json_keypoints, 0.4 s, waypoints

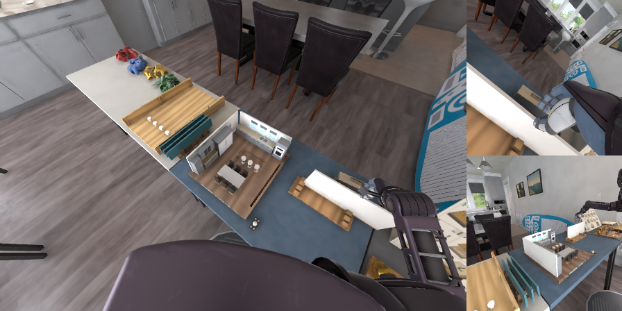R 381 -425 187, 4 -2 -100, 88 -48 5, 17, tips 12 25 104, 19 54 106, 5 55 106, -8 34 55, -18 33 50. Base. Head 10 58. Camera 117 8 734, 52 9 -85, 17 -98 0
{"arm": {"points": [375.9, -422.0, 306.7, 364.7, -415.6, 185.9, 397.4, -433.5, 187.7], "thumb": [12.1, 24.6, 104.3], "index": [19.5, 54.2, 105.6], "middle": [5.3, 54.9, 105.7], "ring": [-8.5, 34.2, 55.2], "little": [-18.1, 32.5, 50.1]}, "base": [0.0, 0.0, 0.000], "head": [0.175, 1.011]}

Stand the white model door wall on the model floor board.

{"arm": {"points": [378.8, -420.5, 262.3, 367.7, -414.2, 141.5, 400.2, -431.7, 143.3], "thumb": [12.1, 24.5, 104.4], "index": [19.4, 53.6, 105.6], "ring": [-8.6, 34.4, 54.6], "little": [-17.8, 32.5, 50.2]}, "base": [-0.1, -0.1, 0.000], "head": [0.173, 1.011]}
